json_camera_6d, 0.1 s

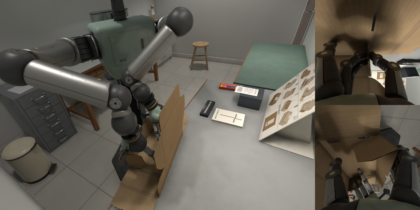R -70 197 687, 12 63 77, -93 -21 32, 126, tips 0 -76 145, 23 73 147, 0 74 147, -23 74 147. L 60 116 821, 55 73 39, 36 -64 68, 0, tips 0 10 142, 23 -79 145, 0 -4 144, -23 0 145. Base. Camera 1388, -9 -81 -58
{"right": {"position": [-0.070, 0.197, 0.687], "rotation": [-0.358, 0.752, -0.554, -0.925, -0.207, 0.317], "gripper": 0.126, "thumb": [0.000, -0.076, 0.145], "index": [0.023, 0.073, 0.147], "middle": [0.000, 0.074, 0.147], "ring": [-0.023, 0.074, 0.147]}, "left": {"position": [0.060, 0.116, 0.821], "rotation": [-0.752, 0.234, 0.617, 0.361, -0.637, 0.682], "gripper": 0.000, "thumb": [0.000, 0.010, 0.142], "index": [0.023, -0.079, 0.145], "middle": [0.000, -0.004, 0.144], "ring": [-0.023, 0.000, 0.145]}, "base": [0.000, 0.000, 0.000]}

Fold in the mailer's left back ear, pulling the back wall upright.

{"right": {"position": [-0.087, 0.205, 0.646], "rotation": [-0.381, 0.745, -0.548, -0.919, -0.239, 0.314], "gripper": 0.126, "thumb": [0.000, -0.075, 0.145], "index": [0.023, 0.072, 0.147], "middle": [0.000, 0.074, 0.147], "ring": [-0.023, 0.074, 0.147]}, "left": {"position": [0.063, 0.121, 0.826], "rotation": [-0.754, 0.227, 0.617, 0.359, -0.645, 0.675], "gripper": 0.000, "thumb": [0.000, -0.005, 0.134], "index": [0.023, -0.073, 0.147], "middle": [0.000, 0.007, 0.140], "ring": [-0.023, 0.009, 0.140]}, "base": [0.000, 0.000, 0.000]}
